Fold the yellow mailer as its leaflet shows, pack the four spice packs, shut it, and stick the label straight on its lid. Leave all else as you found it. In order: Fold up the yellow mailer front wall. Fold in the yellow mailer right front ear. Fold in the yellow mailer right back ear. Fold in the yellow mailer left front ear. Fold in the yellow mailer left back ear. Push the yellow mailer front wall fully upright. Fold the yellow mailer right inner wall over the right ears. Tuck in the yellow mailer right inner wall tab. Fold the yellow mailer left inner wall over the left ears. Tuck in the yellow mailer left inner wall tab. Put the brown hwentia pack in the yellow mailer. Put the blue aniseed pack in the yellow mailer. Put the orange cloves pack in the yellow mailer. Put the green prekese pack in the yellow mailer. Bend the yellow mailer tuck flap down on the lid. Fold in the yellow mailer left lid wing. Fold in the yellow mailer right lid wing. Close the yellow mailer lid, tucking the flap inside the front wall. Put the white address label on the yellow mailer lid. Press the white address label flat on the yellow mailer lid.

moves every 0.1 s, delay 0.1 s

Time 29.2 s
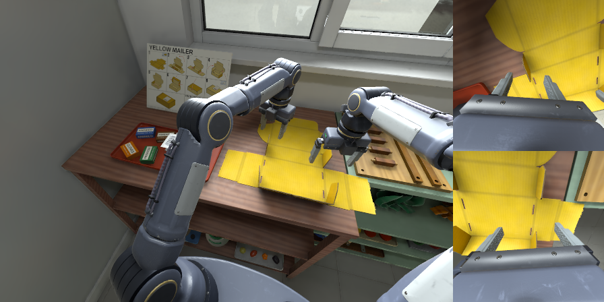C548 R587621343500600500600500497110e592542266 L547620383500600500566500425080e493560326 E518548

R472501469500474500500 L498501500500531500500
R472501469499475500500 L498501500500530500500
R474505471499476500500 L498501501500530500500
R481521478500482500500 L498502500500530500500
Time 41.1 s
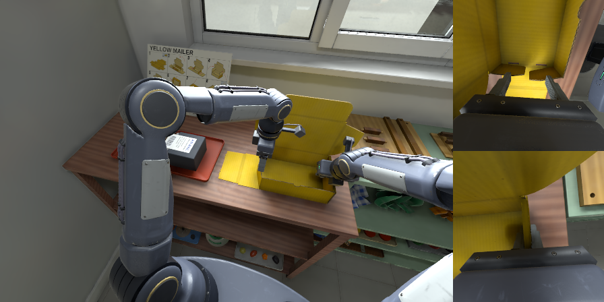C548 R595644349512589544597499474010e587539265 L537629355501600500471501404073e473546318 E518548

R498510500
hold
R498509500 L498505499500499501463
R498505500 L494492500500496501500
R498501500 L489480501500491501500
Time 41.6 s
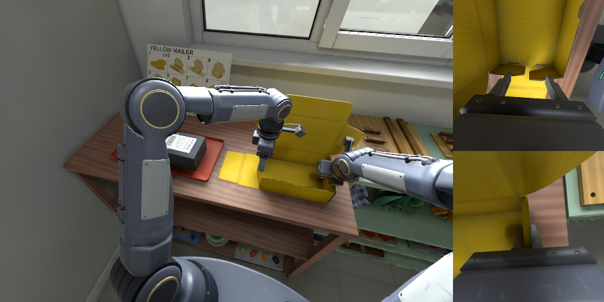C548 R595644349512589544597499474009e587539265 L537629355501600500472501404073e473545317 E518548

R498500500 L484481502500485500500
R500500499 L480492502500480500500
R504500498500501500500 L479499503500477500500
R507500497 L481501504500477500500
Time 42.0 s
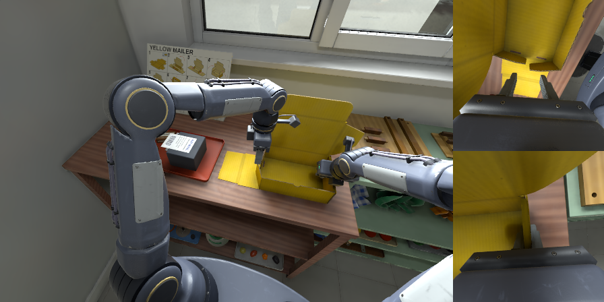C548 R595644349512589544597500475009e587539264 L531623356500600500492500400041e469542313 E518548

R509500496500501500500 L483502504500477500500
R511500495500501500500 L486503505500477500500
R512500494500502500500 L488504505500478500500
R512500495 L489506505500478500500
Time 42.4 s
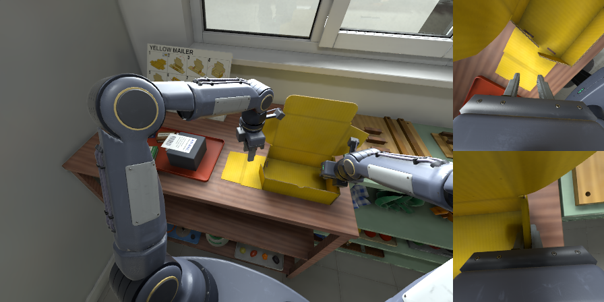C548 R599644347512589543596500473009e589539263 L523624358500600500530500405036e466541311 E518548

R511500495500502500500 L489508506500478500500
R511500495 L489509507500478500500
R509500496500501499500 L488511508500477500500
R507500497 L487512508500477500500
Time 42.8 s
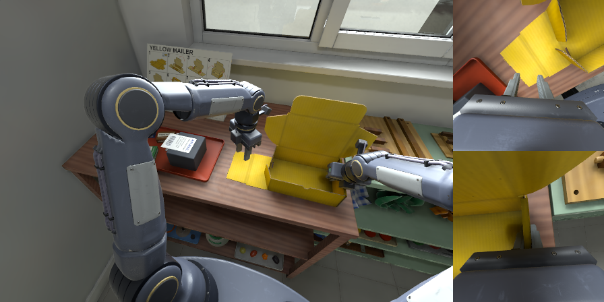C548 R604644345513589543596500471009e591539261 L519628361500600500560500420036e466541311 E518548

R505500498501501500500 L485512508500478500500
R504500498 L483512509500477500500
L481512509500476500500
L481514508501477500500
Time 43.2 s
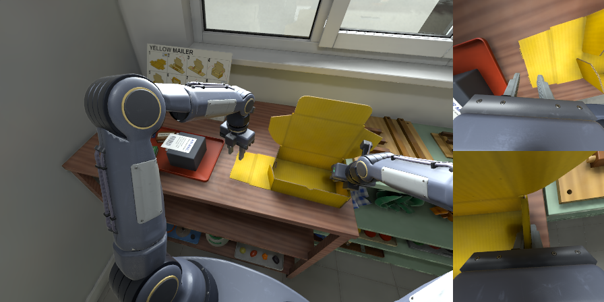C548 R606644344513589543595500469009e591539261 L513633365500600500581500441036e465541312 E518548

R500504500 L484522506501482500500
R500507500 L489528504500487500500
R500508500 L494522502500492500500
R500509500 L497510501
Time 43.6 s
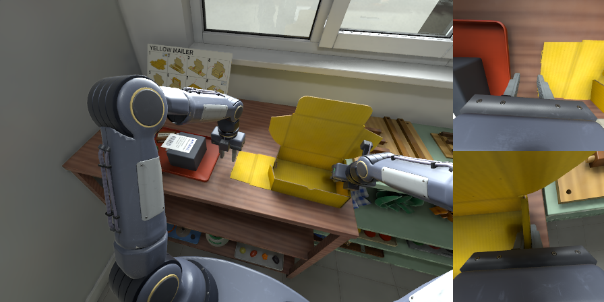C548 R606644345514589543595500469009e592539261 L506643368500600500595500468036e467543315 E518548

L499502500
L500501500500500500500
hold
hold
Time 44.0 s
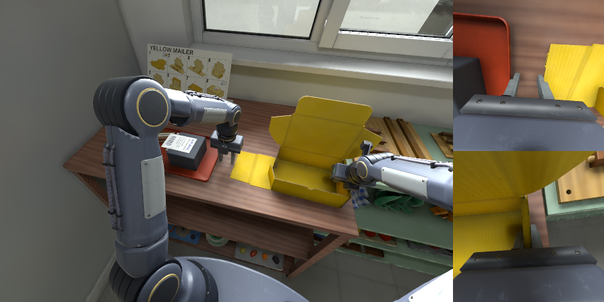C548 R606644345514589543595500469009e592539261 L506645369500600500595500469036e467544316 E518548

hold
hold
L500498499
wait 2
L501499499
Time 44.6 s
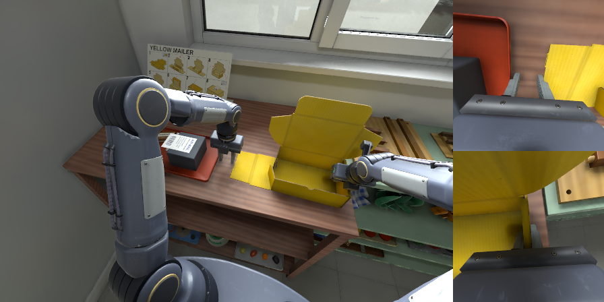C548 R606644345514589543595500469009e592539261 L506644369500600500595500469036e467544315 E518548

hold
hold
R500505499501500502500 L500500500
R500501499502500504500 L501501500
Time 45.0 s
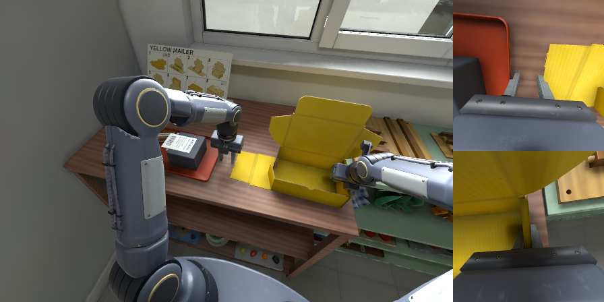C548 R606644345513589543595500469009e592539261 L506644369500600500595500469036e467544315 E518548

R500501499502500504500 L501501499
R500500500501500503500 L502499498500500501500
L503498497501500503500
L505496497502500505500
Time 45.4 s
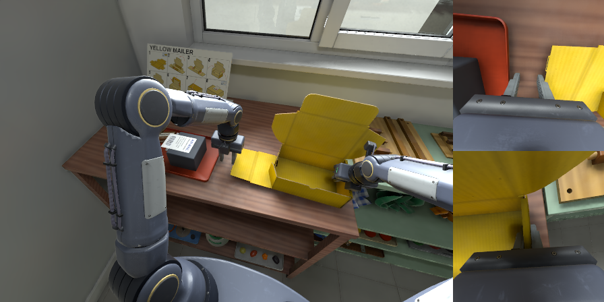C548 R606644344509589544595506469009e594540259 L507644368498600500595502469036e468544315 E518548

L504490498501500503500
L504484498499500498500
L505478498498500492500
L507475497497500489500
